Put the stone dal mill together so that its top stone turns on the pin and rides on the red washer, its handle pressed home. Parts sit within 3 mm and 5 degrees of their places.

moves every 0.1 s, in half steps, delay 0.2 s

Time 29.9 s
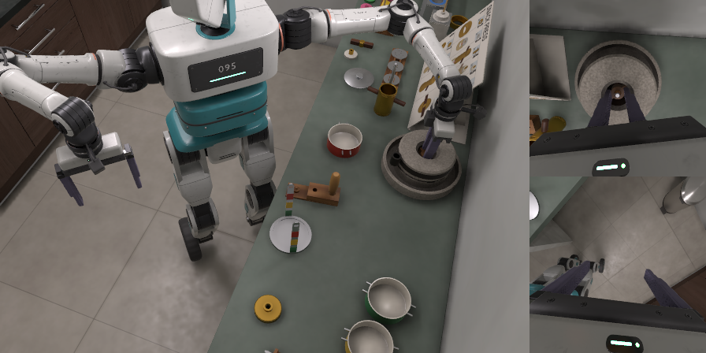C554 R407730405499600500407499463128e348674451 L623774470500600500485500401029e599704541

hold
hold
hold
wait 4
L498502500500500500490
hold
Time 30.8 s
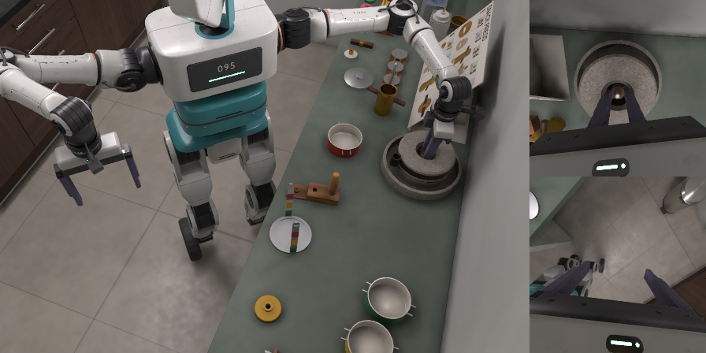C554 R407731405500600500407500463128e348674451 L623775470500600500485500401029e599704541

hold
hold
hold
L499504504
L499490502
L499462502
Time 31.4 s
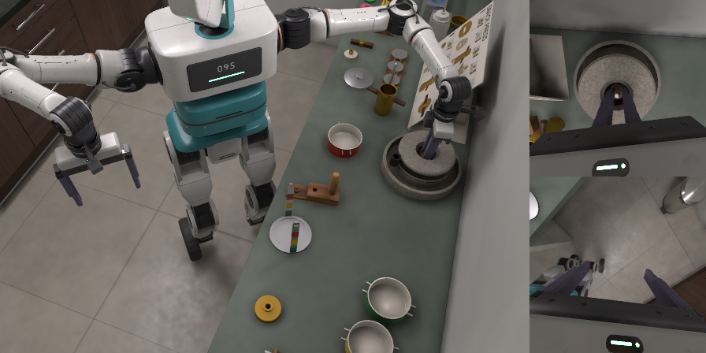C554 R406731405500600500407500463128e348674451 L623775469500600500484500401019e599704541

L494438499e498484500
L480424493e499480496
L459430483e500480490
L434456475e501490487
L416478469e502492481
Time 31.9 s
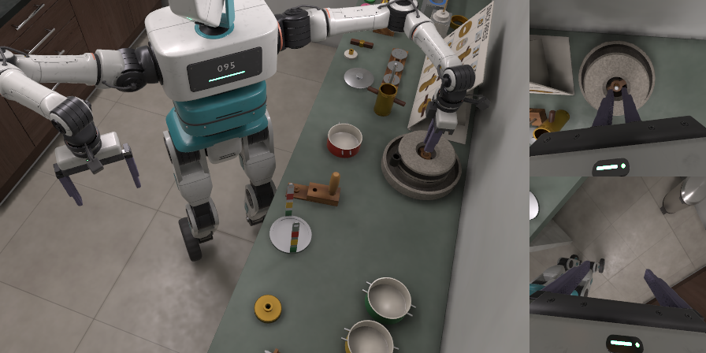C554 R407730405500600500407500463128e348674451 L621763469500600500485500401019e599701541

L410492466e501490479
L409494464e501486471
L407496465
L407496465
L409496464
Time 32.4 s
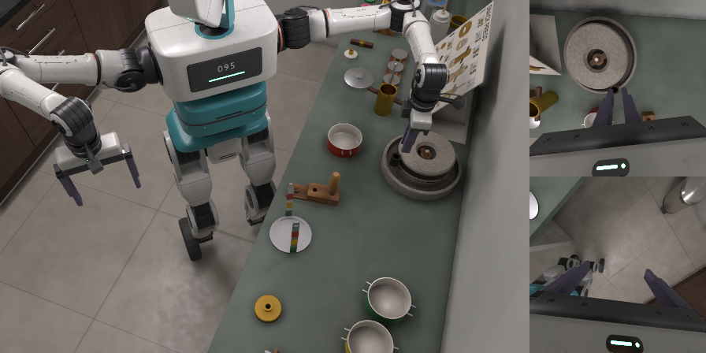C554 R407731405500600500407500463128e348674451 L599756461501600500485500401019e599698535

L411494464
L410496466e491476447
L419496470e490476451
L439494476
L461498485
